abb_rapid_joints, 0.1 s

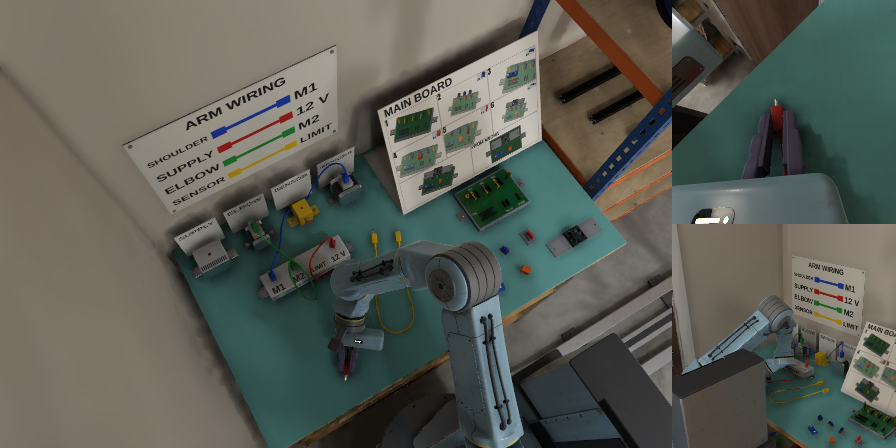R joints 110 52 31 113 -145 -73 -125, 172 -347 15, 50 64 -58, 79 -61 0, 12. Torso joints 509. Base. Camera 267 -184 1306, -18 -33 -93, -87 50 -1
MoveAbsJ [110.5,52.1,30.7,112.6,-145.3,-72.8,-124.9], vmax, fine, tool0;
g_MoveTo 11.7;
Set_torso [509.5];
Set_base [0.0,0.0,0.0];

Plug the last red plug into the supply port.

MoveAbsJ [110.7,51.1,30.9,112.9,-144.7,-73.7,-124.4], vmax, fine, tool0;
g_MoveTo 0.0;
Set_base [-0.2,0.0,0.0];
